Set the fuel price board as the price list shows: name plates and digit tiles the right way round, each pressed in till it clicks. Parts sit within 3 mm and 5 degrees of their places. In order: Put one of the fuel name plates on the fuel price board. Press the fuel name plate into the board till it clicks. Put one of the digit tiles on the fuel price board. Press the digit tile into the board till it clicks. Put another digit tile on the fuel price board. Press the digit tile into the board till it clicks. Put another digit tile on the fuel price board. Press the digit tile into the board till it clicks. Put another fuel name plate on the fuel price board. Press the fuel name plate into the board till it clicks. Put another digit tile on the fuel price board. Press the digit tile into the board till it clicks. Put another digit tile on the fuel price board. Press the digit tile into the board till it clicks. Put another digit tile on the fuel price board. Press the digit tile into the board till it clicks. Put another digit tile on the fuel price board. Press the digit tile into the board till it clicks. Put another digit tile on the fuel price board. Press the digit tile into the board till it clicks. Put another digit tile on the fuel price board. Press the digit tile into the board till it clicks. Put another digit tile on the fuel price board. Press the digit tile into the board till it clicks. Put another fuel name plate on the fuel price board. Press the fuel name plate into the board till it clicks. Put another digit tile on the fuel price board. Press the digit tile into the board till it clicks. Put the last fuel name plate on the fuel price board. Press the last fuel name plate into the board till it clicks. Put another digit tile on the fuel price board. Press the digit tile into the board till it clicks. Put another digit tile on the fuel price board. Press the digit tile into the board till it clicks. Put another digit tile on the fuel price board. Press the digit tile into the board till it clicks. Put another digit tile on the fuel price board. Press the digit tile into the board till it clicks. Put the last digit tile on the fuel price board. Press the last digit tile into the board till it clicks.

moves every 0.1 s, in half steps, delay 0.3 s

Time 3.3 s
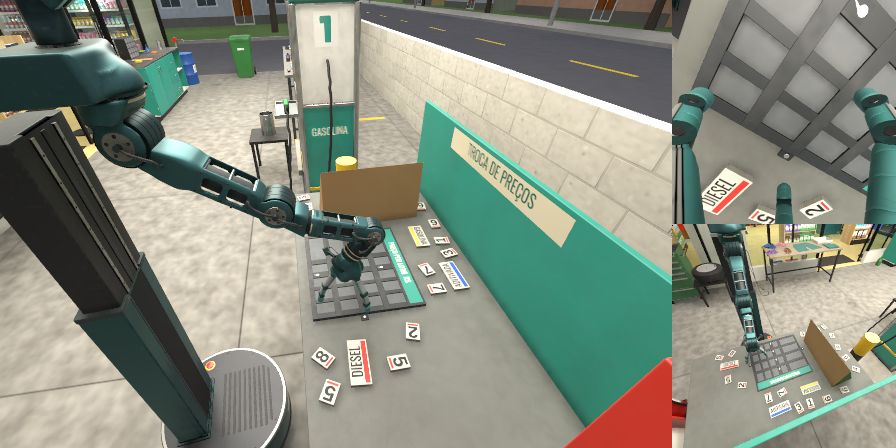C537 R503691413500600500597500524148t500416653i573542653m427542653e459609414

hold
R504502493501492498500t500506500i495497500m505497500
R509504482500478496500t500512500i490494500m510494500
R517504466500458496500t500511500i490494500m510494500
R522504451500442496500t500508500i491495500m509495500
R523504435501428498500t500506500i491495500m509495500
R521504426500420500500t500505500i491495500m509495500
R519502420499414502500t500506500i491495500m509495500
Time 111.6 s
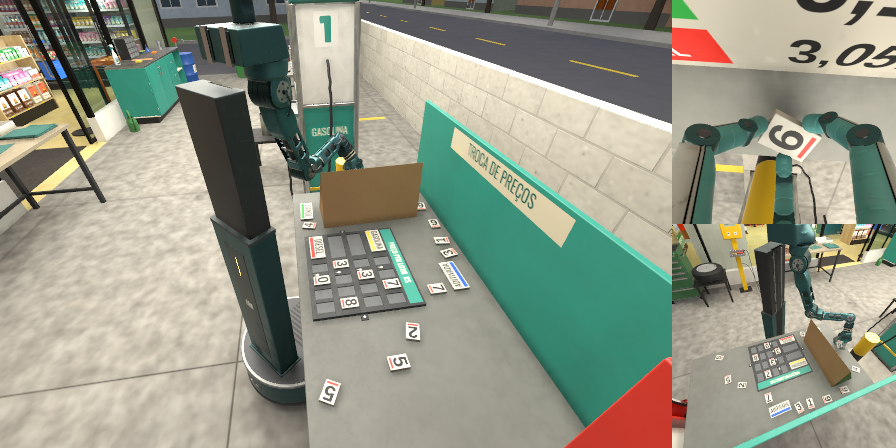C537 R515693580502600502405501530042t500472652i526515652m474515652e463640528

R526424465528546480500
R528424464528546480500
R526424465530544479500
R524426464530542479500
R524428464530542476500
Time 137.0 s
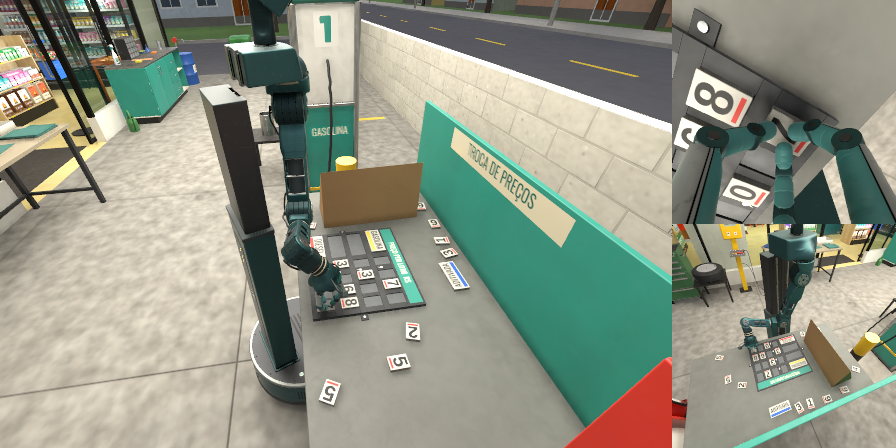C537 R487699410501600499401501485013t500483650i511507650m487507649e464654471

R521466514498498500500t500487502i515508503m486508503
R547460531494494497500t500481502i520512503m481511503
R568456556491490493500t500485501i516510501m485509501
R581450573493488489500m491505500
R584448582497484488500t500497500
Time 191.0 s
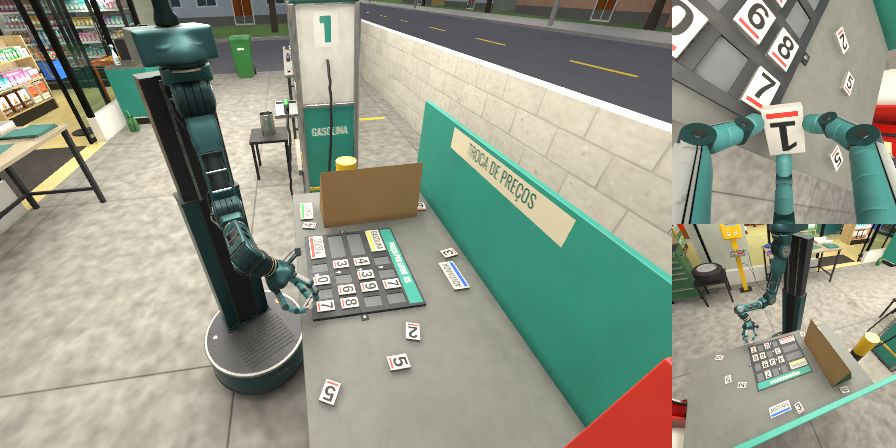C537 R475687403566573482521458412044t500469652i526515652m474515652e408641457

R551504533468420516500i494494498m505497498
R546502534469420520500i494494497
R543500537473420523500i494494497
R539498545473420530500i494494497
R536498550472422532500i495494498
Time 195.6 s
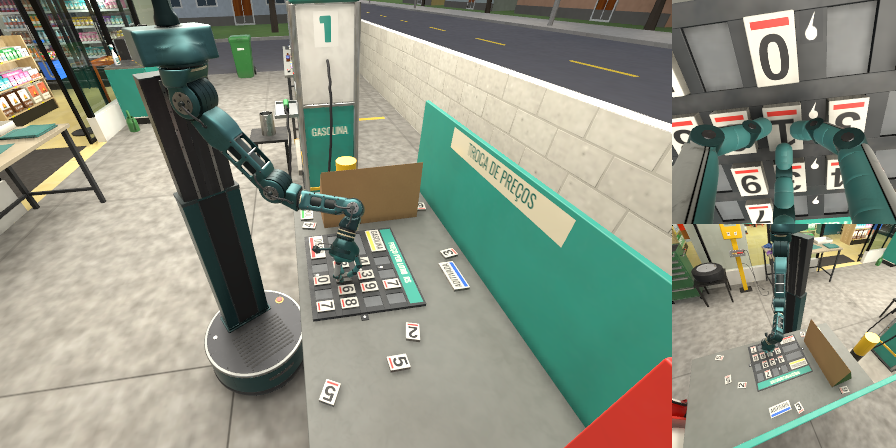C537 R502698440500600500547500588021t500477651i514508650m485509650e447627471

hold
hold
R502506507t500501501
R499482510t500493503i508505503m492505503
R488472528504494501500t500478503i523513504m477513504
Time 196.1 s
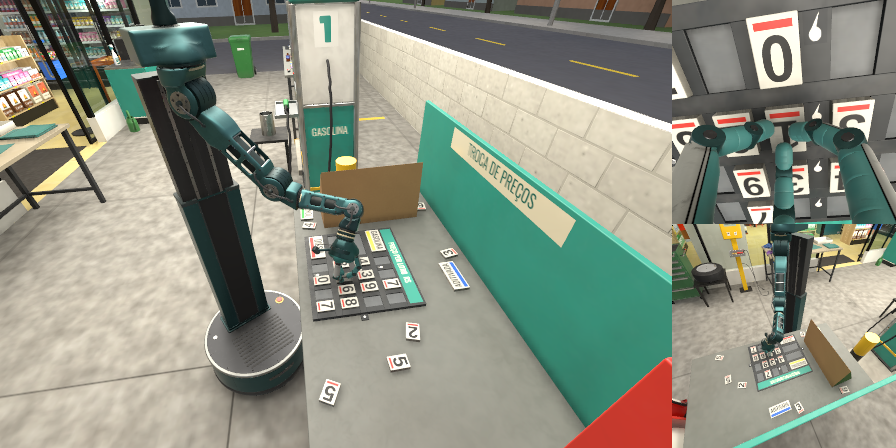C537 R501699439500600498548501588017t500480650i513507649m487508649e449626471

R473468551502486501500t500470501i530518502m470517502
R450472579502474501500t500477500i524514501m476514501
R436474598501466498500
R428484604501462496500
R430492605500458494500
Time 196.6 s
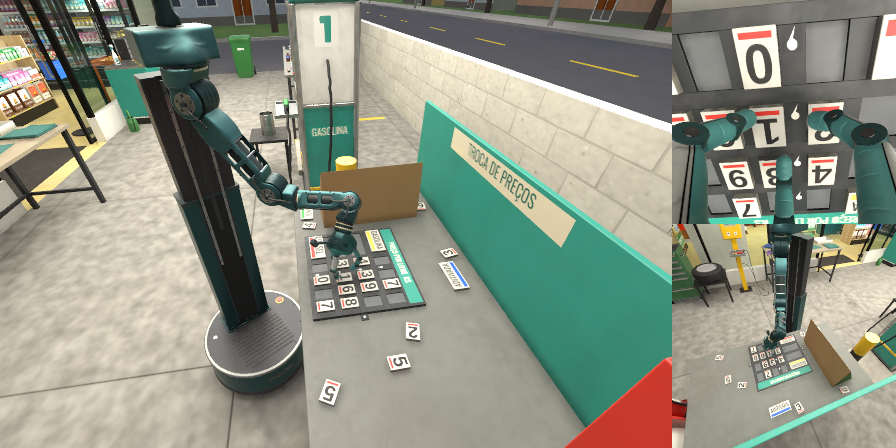C537 R499694447500600500542500591069t500455653i536521653m464521653e442631474

R432498605500458494500
R430498607501458496500
R430500607501458496500
R432500607504456495500
R438502607504456495500
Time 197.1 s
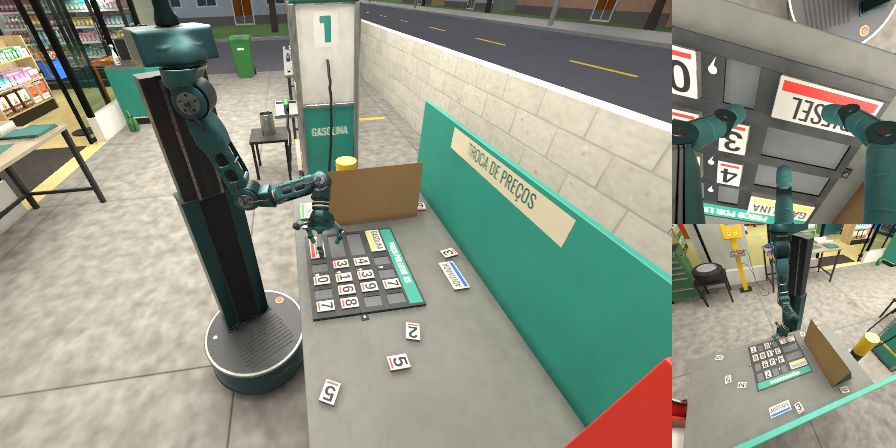C537 R481691473504600500508500600087t500448653i544526653m455526653e418643485

R447502604504460495500
R463504593503466497500
R474504582504472499500
R483504580502476501500
R486502584501478502500
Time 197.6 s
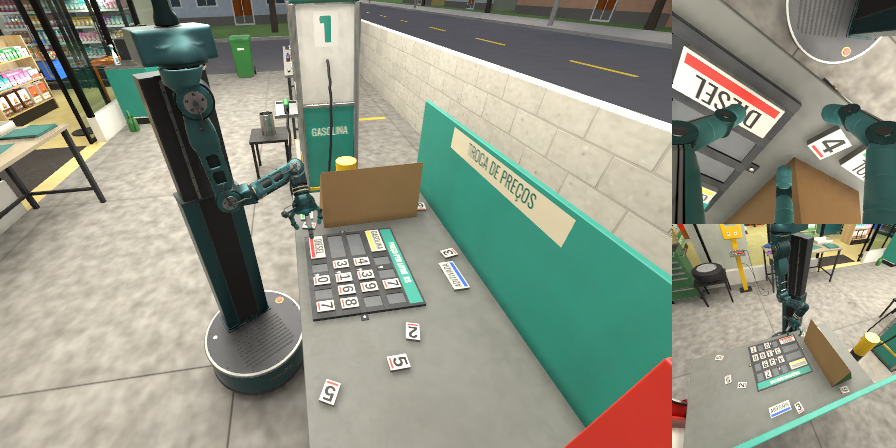C537 R466691500509600503472500596087t500448653i544526653m455526653e399646486

R492502587499480504500
R496504586498482506500
R499504583498486506500
R502504580498488506500
R505506576498492506500
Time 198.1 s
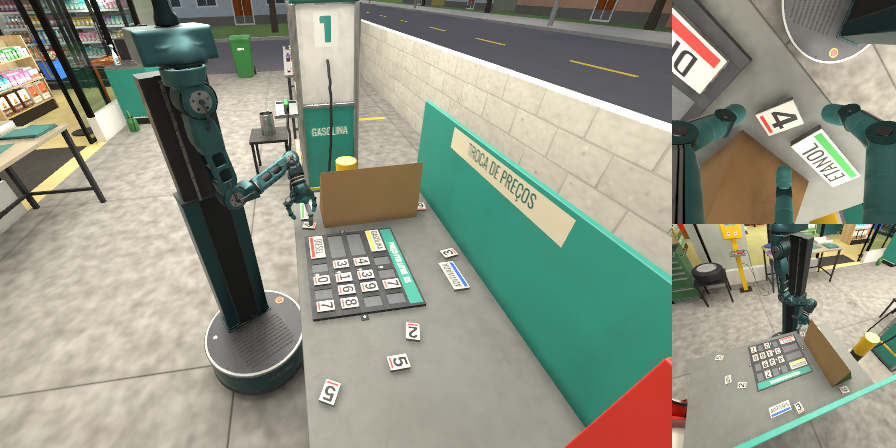C537 R462692521507600504454500589087t500448653i544526653m455526653e401646490

R506508574496496505500
R504506566496498505500
R503504555
R502504538499500502500
R500502523
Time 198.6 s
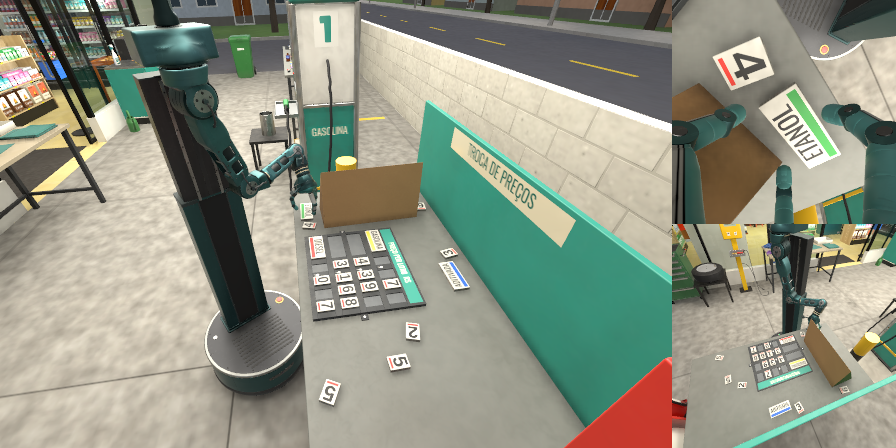C537 R463693541502600501447500585087t500448653i544526653m455526653e411643503

R499500510
hold
hold
R499524498
R497546495
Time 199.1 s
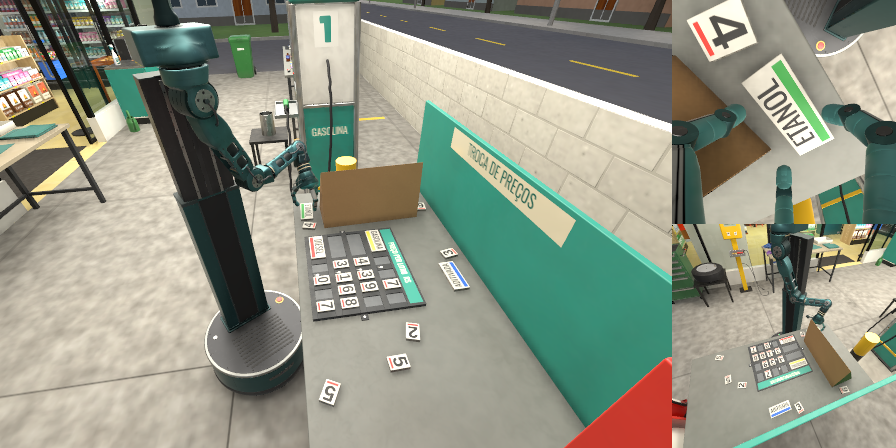C537 R463694548500600500447500585087t500448653i544526653m455526653e414640510

R497548495
R499532498
R500516500
hold
R500500500
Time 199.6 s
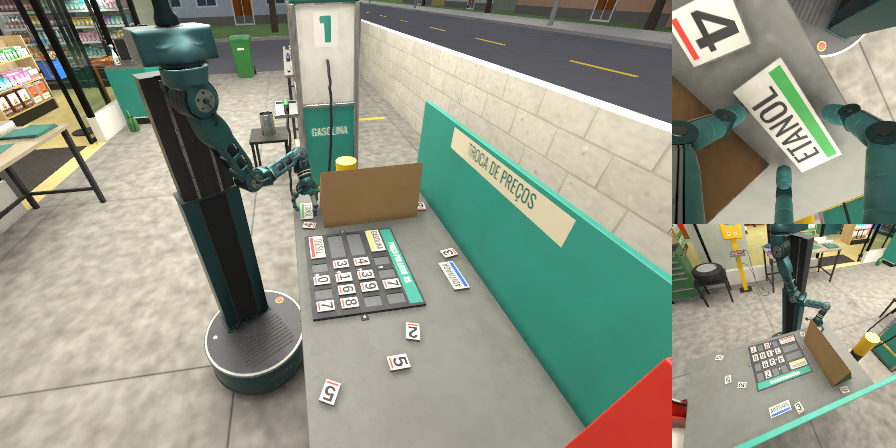C537 R463701548500600500447500585087t500448653i544526653m455526653e414640510

Rt500503500i498499500m502499500
Rt500508500i493496500m507496500
Rt500511500i491495500m510494500
Rt500503499i496498499m504498499
Rt500504498i492496498m505497498
Rt500506498i490494498m505497498
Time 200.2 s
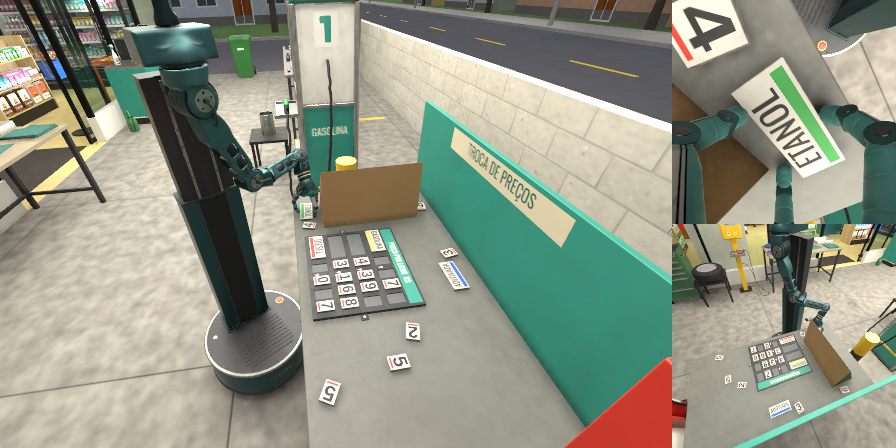C537 R463703548500600500447500585079t500452653i542524653m459524653e414640510

R500498500t500510499i488493498m508495499
R500490500m507496499
R500478500
R500466500
R500460500
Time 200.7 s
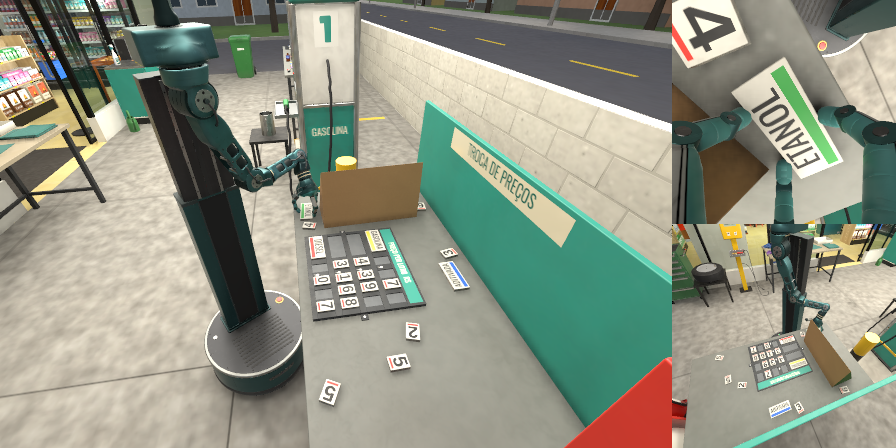C537 R463703548500600500447500585071t500456652i541524652m465520652e414640510

R500472500
R500488500
hold
hold
R501496488501500498500
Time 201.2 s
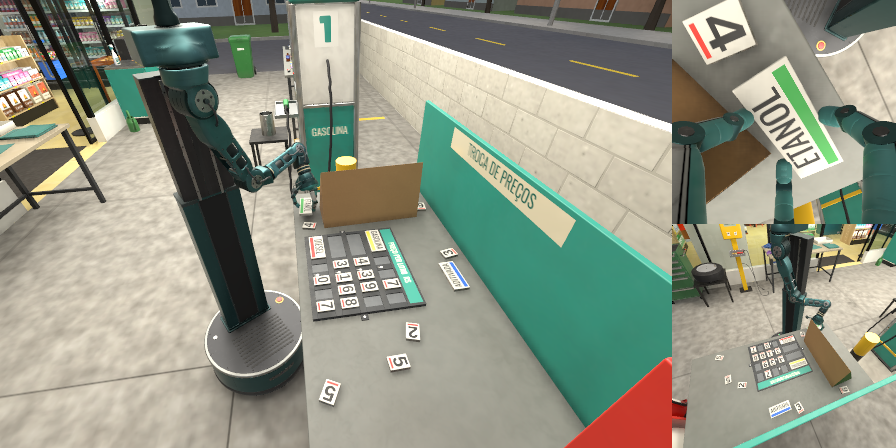C537 R463695548500600500447500585070t500457652i541524653m465520652e414640509

R503490474499500496500
R504486455500496492500
R506484443499492487500
R508482436498486487500
R509482432497482489500
R510488428498484493500
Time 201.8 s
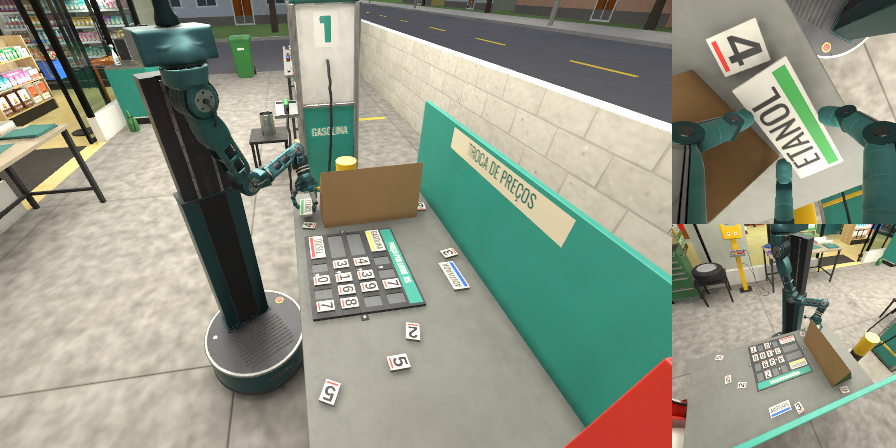C537 R464693542504600501445502584070t500457652i541524653m465520652e412642506

R512492429501488496500
R512496429504494501500
R511498426505498504500
R509498424505504504500
R509498424506506502500
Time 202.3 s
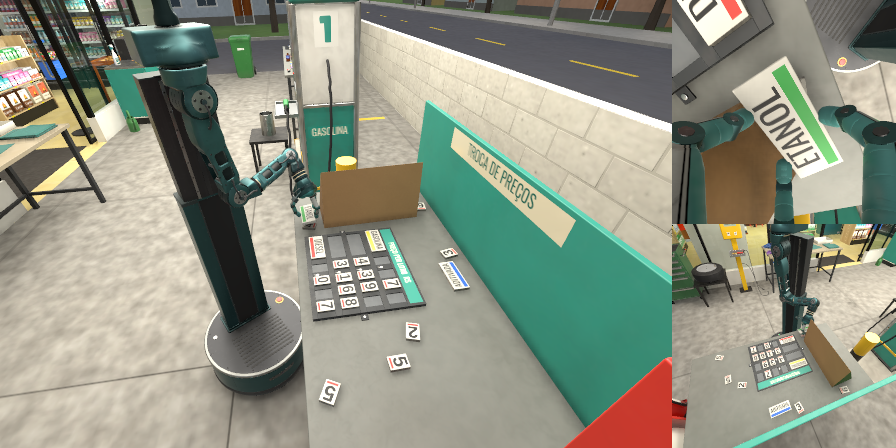C537 R467690524511599501436506576070t500457652i541524653m465520652e403646492

R511496426504508499500
R517496428502508501500
R536498431498506501500
R559502434495502505500
R582512440491500508500
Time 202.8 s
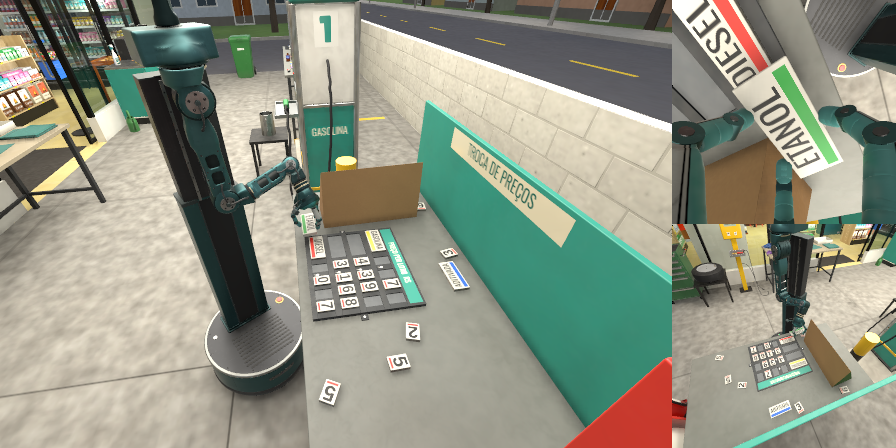C537 R469689505509599506439501579070t500457652i541524653m465520652e397646485

R595522446491500508500
R593528458491500508500
R580526469494500507500
R558520479497500503500
R537512488499500502500
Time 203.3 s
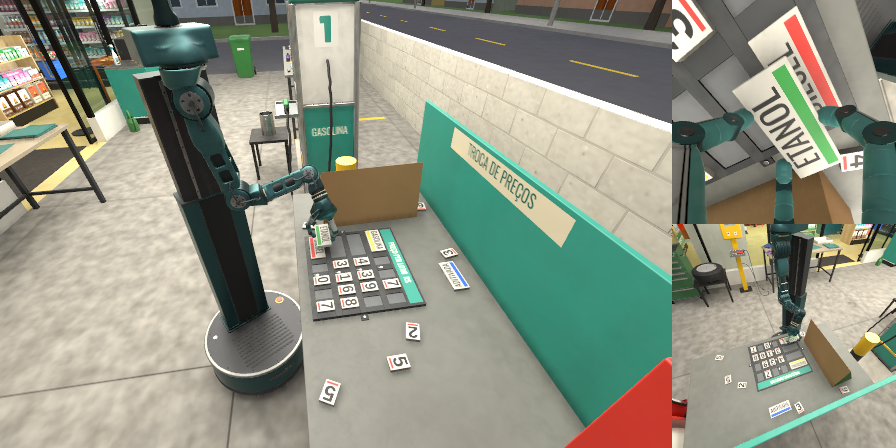C537 R487693489503600502440501580070t500457652i541524653m465520652e408645487

R518506495
hold
hold
hold
R499508502
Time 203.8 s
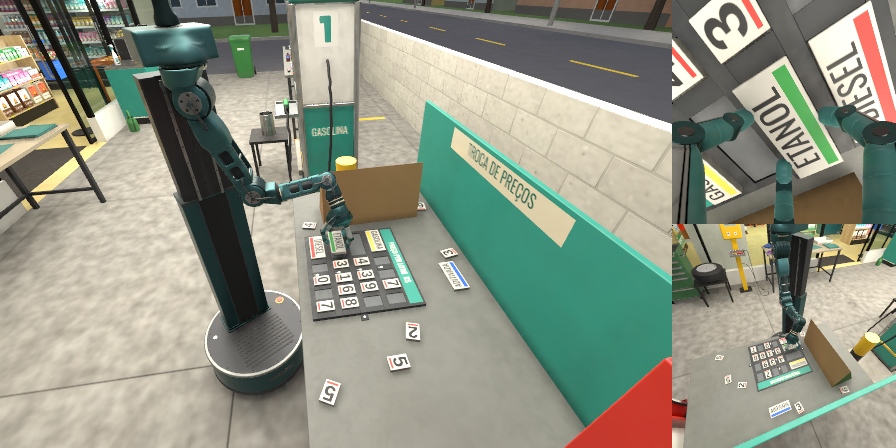C537 R498697485500600500440500580070t500457652i541524653m465520652e422642489

R499516502
R498518501
R500512500
R500506500t500502500i491495499m502499500
Rt500497500i497498499m496502500
Rt500494501i501501500m492504501
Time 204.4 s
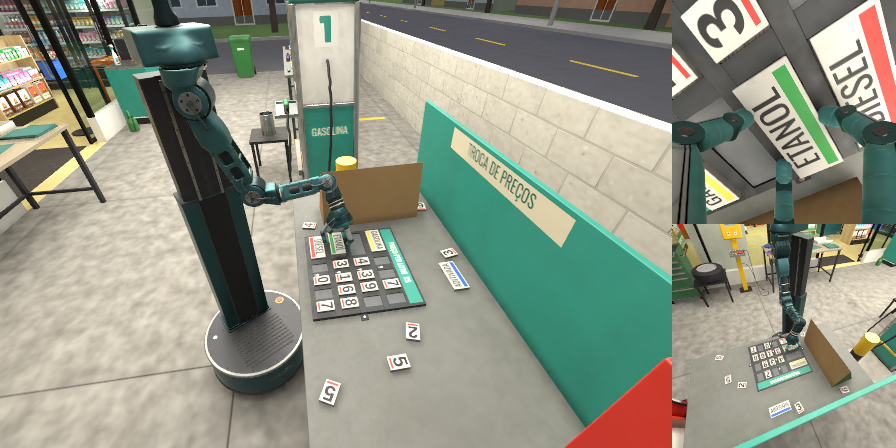C537 R498699485500600500440500580070t500457652i541524653m465520652e422642489

R500500500t500494500i502501500m492505500
Rt500495500
Rt500498500m498501500
hold
R500498500
